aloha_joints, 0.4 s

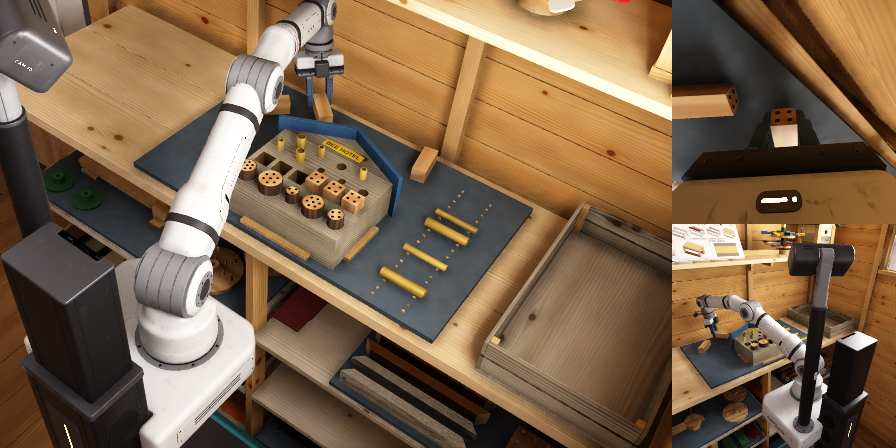R joints -17 57 44 -8 88 -30, 731 173 940, -11 -18 -98, 74 -67 4, 33. Torso joints 441. Base. Camera -523 -658 2049, 60 36 -71, 58 -81 9
[-0.298, 1.002, 0.768, -0.142, 1.533, -0.515, 0.30, 0.441, 0.000, 0.000, 0.000]

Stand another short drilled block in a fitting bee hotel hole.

[-0.332, 0.747, 1.087, -0.261, 1.356, -0.219, 0.00, 0.441, 0.000, 0.000, 0.000]
